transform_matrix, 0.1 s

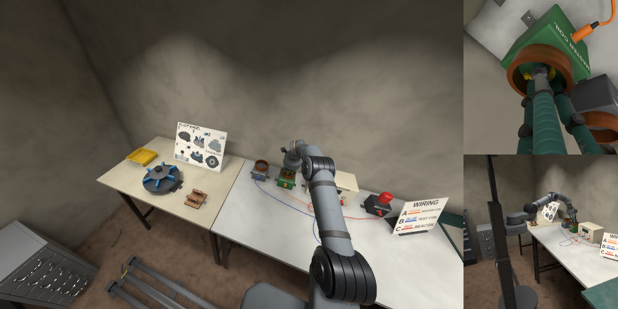R 810 121 106, 37 0 -93, -93 0 -37, 24. Base. Camera 19 200 843, 71 29 -64, 37 -93 0
matrix: -0.001 -0.929 0.370 0.810 -1.000 0.000 -0.003 0.121 0.003 -0.370 -0.929 0.106; gripper: 0.024
base: 0.000 0.000 0.000

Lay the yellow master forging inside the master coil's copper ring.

matrix: -0.001 -0.929 0.369 0.810 -1.000 -0.001 -0.004 0.121 0.004 -0.369 -0.929 0.105; gripper: 0.037
